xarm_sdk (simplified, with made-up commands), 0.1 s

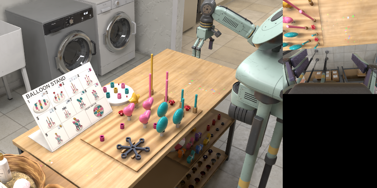R 596 -221 316, 0 0 -100, 0 -100 0, 120. Base. Camera -245 1141 1068, 58 -61 -54, -73 -69 -1
arm.set_servo_cartesian([595.8, -220.6, 316.0, -179.9, -0.1, 0.0])
arm.set_gripper_position(849)
base.move(0.0, 0.0, 0.0)

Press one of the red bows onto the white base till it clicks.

arm.set_servo_cartesian([596.6, -219.4, 315.9, -180.0, 0.0, 0.0])
base.move(44.9, 33.1, 1.4)
